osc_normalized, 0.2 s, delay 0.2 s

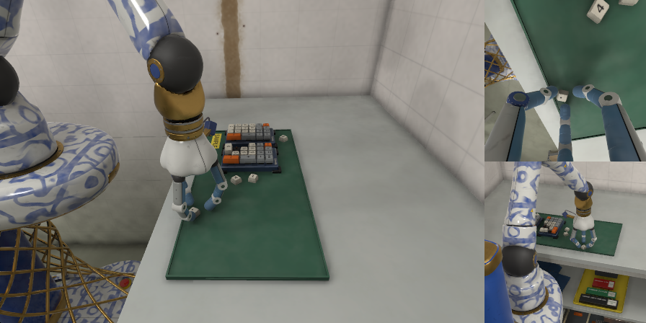R 447 -107 27, -1 0 -100, 69 -72 -1, 29, tips 0 -22 146, 19 11 147, -19 11 147. Base. Camera 554 -497 372, -4 84 -54, 100 3 -3

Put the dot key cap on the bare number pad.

[-0.006, -0.002, -0.001, 0.000, 0.000, 0.000, 0.62, 0.000, 0.016, 0.000, -0.012, -0.005, 0.001, 0.011, -0.007, 0.002, 0.000, 0.000, 0.000]
